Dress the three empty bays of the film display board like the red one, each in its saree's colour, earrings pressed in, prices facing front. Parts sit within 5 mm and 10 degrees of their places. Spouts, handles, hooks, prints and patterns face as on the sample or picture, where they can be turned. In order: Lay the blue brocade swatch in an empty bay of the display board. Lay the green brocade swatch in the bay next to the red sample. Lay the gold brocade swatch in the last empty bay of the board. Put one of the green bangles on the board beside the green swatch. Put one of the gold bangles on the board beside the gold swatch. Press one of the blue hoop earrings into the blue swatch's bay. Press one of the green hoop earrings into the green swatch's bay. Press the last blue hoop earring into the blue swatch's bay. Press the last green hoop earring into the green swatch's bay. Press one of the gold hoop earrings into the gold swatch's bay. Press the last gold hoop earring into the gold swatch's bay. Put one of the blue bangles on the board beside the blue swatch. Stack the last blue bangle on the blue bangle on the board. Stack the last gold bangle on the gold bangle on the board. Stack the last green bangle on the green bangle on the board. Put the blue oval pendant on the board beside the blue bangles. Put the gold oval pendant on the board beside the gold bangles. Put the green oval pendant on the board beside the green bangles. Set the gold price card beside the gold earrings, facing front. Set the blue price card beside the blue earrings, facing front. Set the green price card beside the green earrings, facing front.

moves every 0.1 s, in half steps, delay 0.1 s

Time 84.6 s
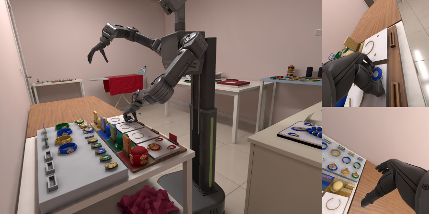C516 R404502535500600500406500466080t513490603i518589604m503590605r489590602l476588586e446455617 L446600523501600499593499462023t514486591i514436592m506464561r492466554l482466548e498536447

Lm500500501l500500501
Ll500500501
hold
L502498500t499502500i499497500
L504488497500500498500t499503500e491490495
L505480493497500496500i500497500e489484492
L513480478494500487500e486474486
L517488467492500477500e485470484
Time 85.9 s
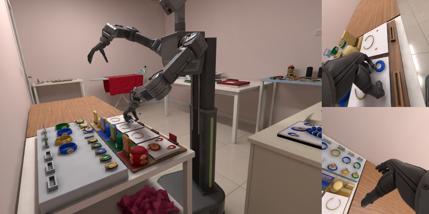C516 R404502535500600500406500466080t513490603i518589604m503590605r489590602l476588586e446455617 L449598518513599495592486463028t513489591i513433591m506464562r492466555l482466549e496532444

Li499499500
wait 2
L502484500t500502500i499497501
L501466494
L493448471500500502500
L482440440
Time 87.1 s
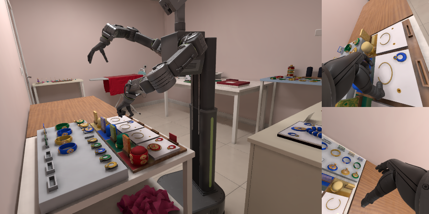C516 R404502535500600500406500466080t513490603i518589604m503590605r489590602l476588586e446455617 L443582496510599496593490464031t513491591i513430592m506464562r492466555l482466549e503517427

L465462378501498506500
L462476374501498506500
L462488372503498506500
L464496372503498506500
L462498372501498506500
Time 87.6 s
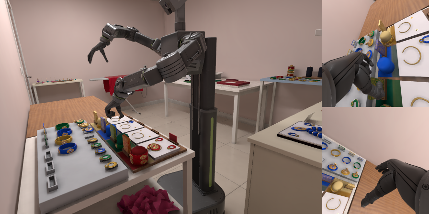C516 R404502535500600500406500466080t513490603i518589604m503590605r489590602l476588586e446455617 L434576469506600498593494464031t513491591i513431592m506464562r492466555l482466549e512508419

L464506374501498506500
L465516378501498506500e503492495
L468532386501498506500
L470544399501498506500
L478556425
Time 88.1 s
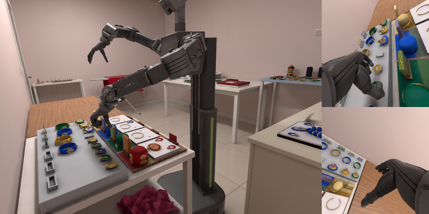C516 R404502535500600500406500466080t513490603i518589604m503590605r489590602l476588586e446456617 L426580442502600500594498466031t513491591i513431592m506464562r492466555l482466549e513508418

L486556452499500504500
L494548477
L501534492
L502520500
hold
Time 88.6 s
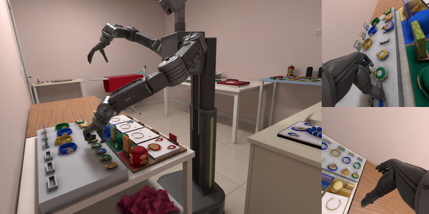C516 R404502535500600500406500466080t513490603i518589604m503590605r489590602l476588586e446455617 L423591433500600500594500466031t513491591i513431592m506464562r492466555l482466549e511514421

hold
hold
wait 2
L503498504
L501498506
hold
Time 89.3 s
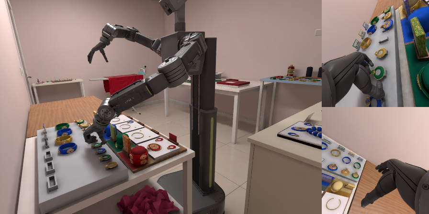C516 R404502535500600500406500466080t513490603i518589604m503590605r489590602l476588586e446455617 L423591433500600500594500466031t513491591i513431592m506464562r492466555l482466549e511515421

hold
L502498502
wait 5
L503510504t501495500i501504500l501501501
L501520508502500500500
L501518508i500504500
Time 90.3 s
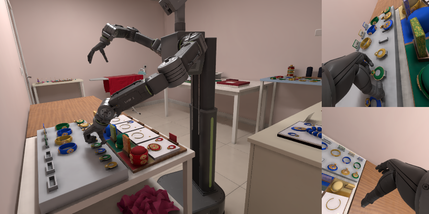C516 R404502535500600500406500466080t513490603i518589604m503590605r489590602l476588586e446455617 L423592433500600500594500466027t513489591i513433592m506464562r492466555l482467550e511516422

Lt500496500i500505500
L502502502i500505500
Li501505500
Lt500501500i500501500
Li500502499r500500499l500500499
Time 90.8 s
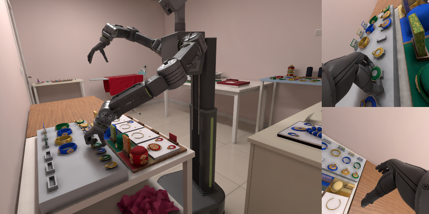C516 R404502535500600500406500466080t513490603i518589604m503590605r489590602l476588586e446455617 L423594434500600501594500466021t513485591i514438592m506464562r492466555l482467550e510517422

Lt500500499m500500498r500500498l500500498
Lt500498499i500503499
Lm500500498r500500498l500500498
Lt500498500m500500498r500500498l500499499
Ll500499499
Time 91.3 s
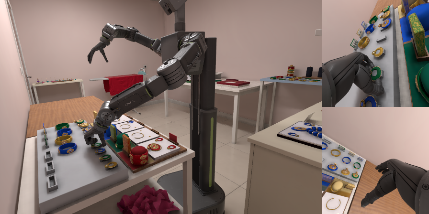C516 R404502535500600500406500466080t513490603i518589604m503590605r489590602l476588586e446455617 L423595434500600501594500466020t513484590i514439591m506464559r492466553l482467547e510517422

hold
hold
L502490502
L502480502
L502466502
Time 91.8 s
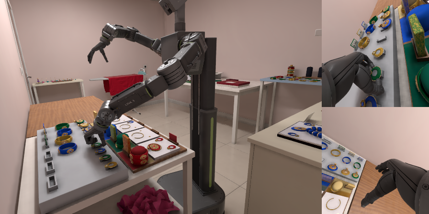C516 R404502535500600500406500466080t513490603i518589604m503590605r489590602l476588586e446455617 L423593434500600501594500466020t513484591i514439592m506464558r492466552l482466547e511516422

L505452503e506468485
L517434520
L534424537
L554424560
L569434578
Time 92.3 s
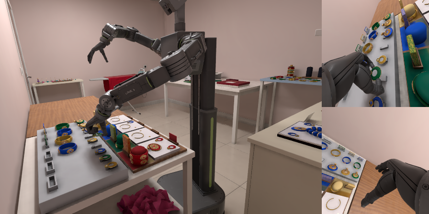C516 R404502535500600500406500466080t513490603i518589604m503590605r489590602l476588586e446455617 L428580439500600500594500466020t513484591i514439592m506464558r492466552l482466547e516507416

L579456591
L586478598
L587496602
L589506601
L587522600
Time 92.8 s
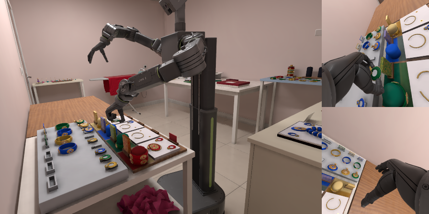C516 R404502535500600500406500466080t513490603i518589604m503590605r489590602l476588586e446455617 L446575460500600500594500466020t513484591i514439592m506464558r492466552l482466547e526506413

L584536596500502500500
L582548594
L581552592
L577552587e503556522
L569550578e502554524
